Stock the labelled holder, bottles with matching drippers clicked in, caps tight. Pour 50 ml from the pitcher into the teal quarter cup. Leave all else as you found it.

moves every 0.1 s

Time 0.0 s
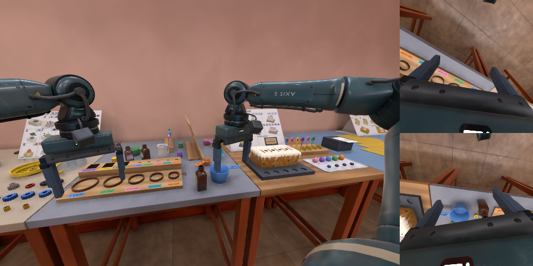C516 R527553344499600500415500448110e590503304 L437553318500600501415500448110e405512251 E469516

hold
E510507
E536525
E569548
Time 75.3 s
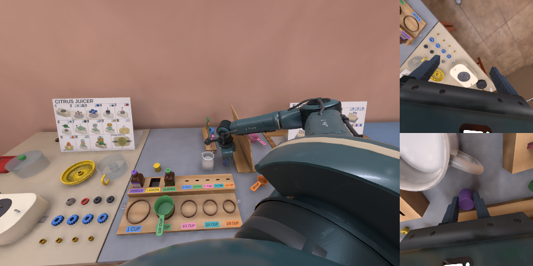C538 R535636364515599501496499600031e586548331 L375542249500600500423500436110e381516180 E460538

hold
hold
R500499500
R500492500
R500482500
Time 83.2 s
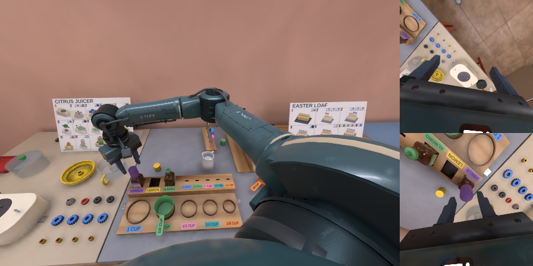C538 R436602329499600501449500414046e511544339 L375542249500600500423500436110e381516180 E460538

R500510500499469499500
R500516499499481499500
R500517499500491500500
R500514500
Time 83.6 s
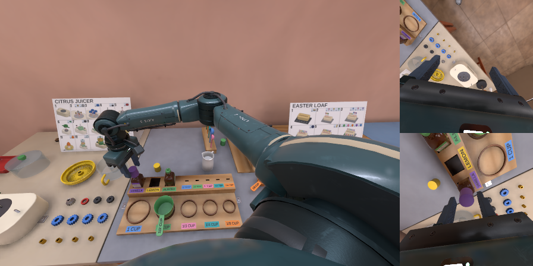C538 R436608329500600500479500402046e510547338 L375542249500600500423500436110e381516180 E460538

hold
hold
R500500500
R500500500500500500460
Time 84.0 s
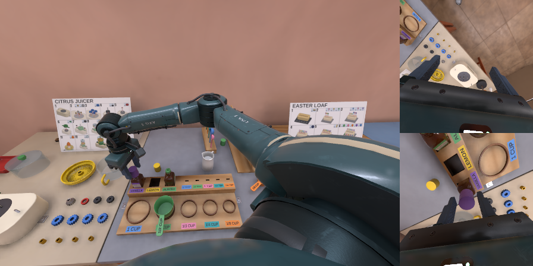C538 R436609329500600500479500402046e510548338 L375542249500600500423500436110e381516180 E460538

R500500500500500500460
R500500500500501500460
R500500500500501500466
hold
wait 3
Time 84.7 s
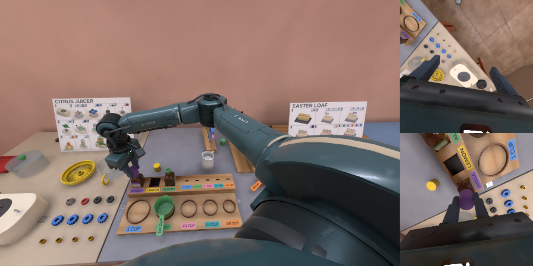C538 R436609329500600500479500402030e510548338 L375542249500600500423500436110e381516180 E460538

R500501500500507500500
R500501500500525499500
R501502500500540499500
R501503500500547499500
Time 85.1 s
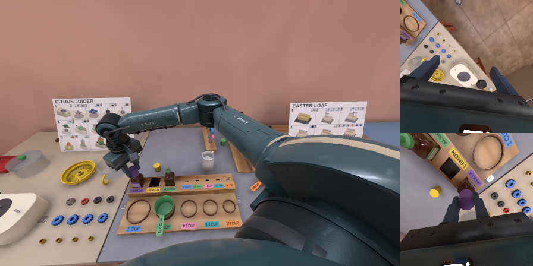C538 R436609329500600500449500414030e510548338 L375542249500600500423500436110e381516180 E460538

R501503500500548499500
R501503500500548499500
R501503500499547499500
R501502500499548499500
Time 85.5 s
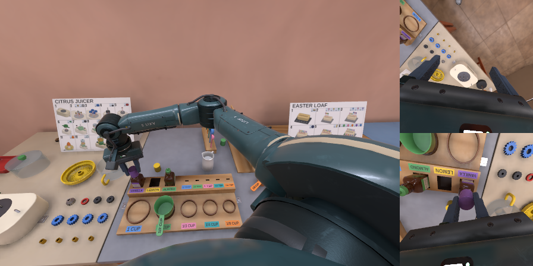C538 R436609329500600500405500467030e510549338 L375542249500600500423500436110e381516180 E460538

R501503500500548499500
R501503500500548499500
R501502500499548499500
R501502500499548499500
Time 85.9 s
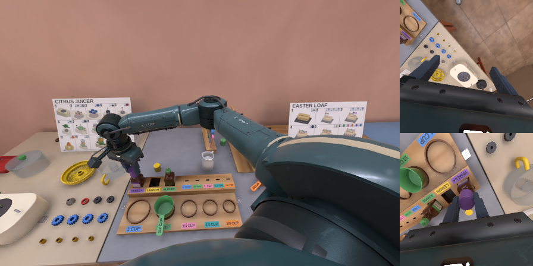C538 R436610329500600500407500537030e510550338 L375542249500600500423500436110e381516180 E460538

R501503500499548499500
R501503499500547499500
R501503499500547499500
R501502500499548499500
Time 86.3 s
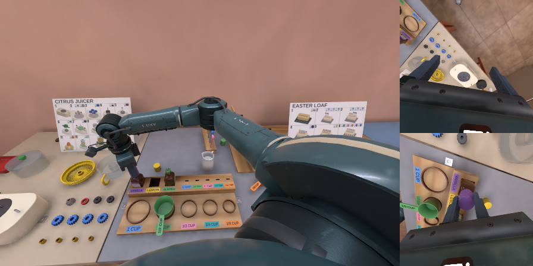C538 R436610329500600501452499588030e511550338 L375542249500600500423500436110e381516180 E460538

R501502500499548499500
R501503500499548499500
R501502499499548499500
R501502499499548499500
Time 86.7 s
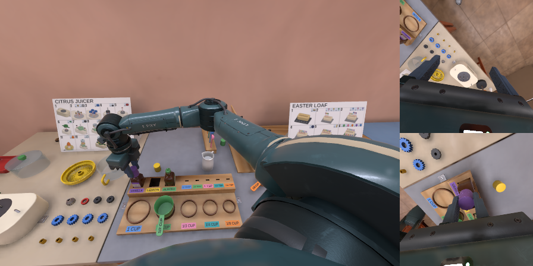C538 R436610329500600500521500598030e511552338 L375542249500600500423500436110e381516180 E460538

R501503499499547499500
R500503499500547499500
R500502499500548499500
R501502500499548499500
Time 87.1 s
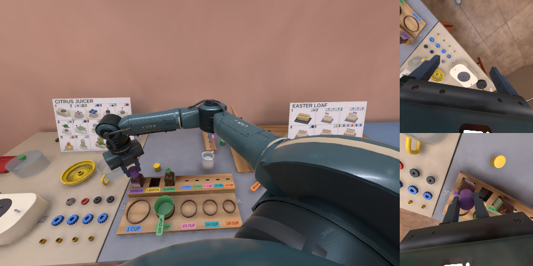C538 R436610329500600501579499561030e510553338 L375542249500600500423500436110e381516180 E460538

R501502500499548500500
R501503500499548500500
R500503500499548499500
R500502500499548499500
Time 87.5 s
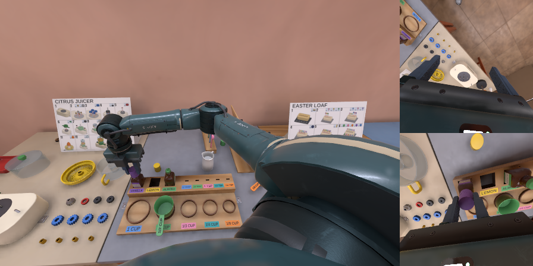C538 R436610329500600500600500496030e511554337 L375542249500600500423500436110e381516180 E460538

R500502500500548499500
R501502500500548500500
R501503500500548500500
R500502500499548499500
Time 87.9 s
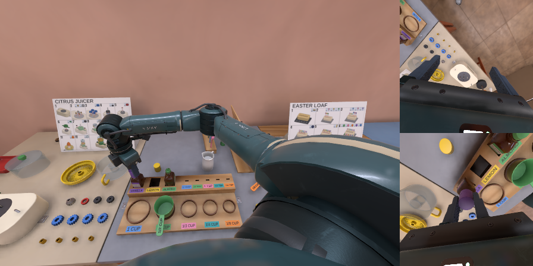C538 R436610329500600501573501432030e511556337 L375542249500600500423500436110e381516180 E460538

R500502500499543499500
R501502500500526499500
R501502500500509500500
hold
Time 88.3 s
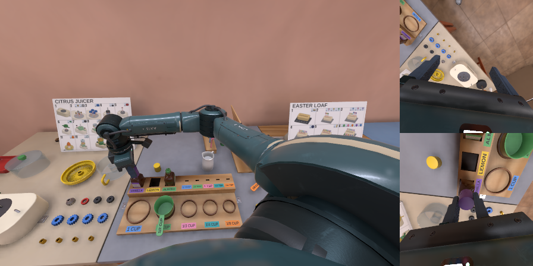C538 R436610329500600500540500408030e511557337 L375542249500600500423500436110e381516180 E460538

hold
R500502500499500500510
hold
hold
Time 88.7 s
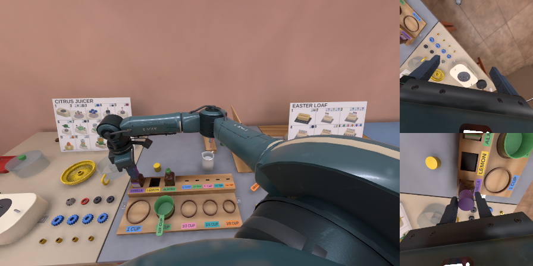C538 R436611329500600500540500408040e511557337 L375542249500600500423500436110e381516180 E460538

hold
R500500500500495500500
R500500500500478500500
R500500500500462500500
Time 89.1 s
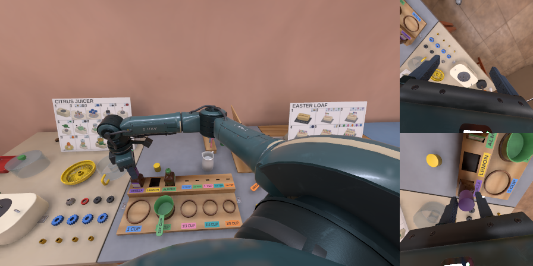C538 R436611329500600499552499414040e511557337 L375542249500600500423500436110e381516180 E460538

R500500500500454500500
R500500500500452501500
R500500500500452501500
R500500500500453501500
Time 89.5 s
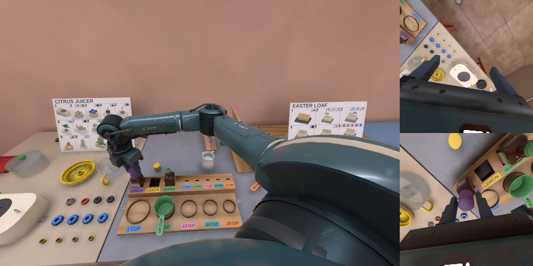C538 R436611329500600500594500467040e511555337 L375542249500600500423500436110e381516180 E460538

R500500500500453500500
R500500500500452500500
R500500500500452501500
R500500500500453501500
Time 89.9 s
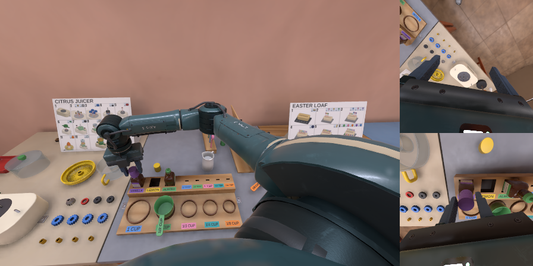C538 R436611329500600500593500536040e511554337 L375542249500600500423500436110e381516180 E460538

R500500500500453501500
R500500500500452500500
R500500500500452500500
R500500500500453500500
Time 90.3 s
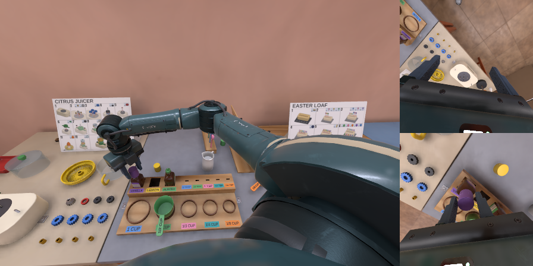C538 R436611329501600500549500587040e511553337 L375542249500600500423500436110e381516180 E460538

R500500500500453501500
R500500500500453501500
R500500500499452500500
R500500500499452500500
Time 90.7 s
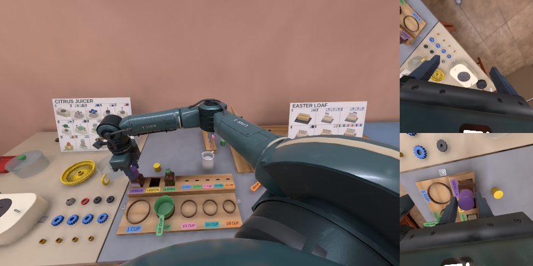C538 R436611329500600500481500598040e510552338 L375542249500600500423500436110e381516180 E460538

R500500500500453501500
R500500500500453501500
R500500500500452500500
R500500500500452500500
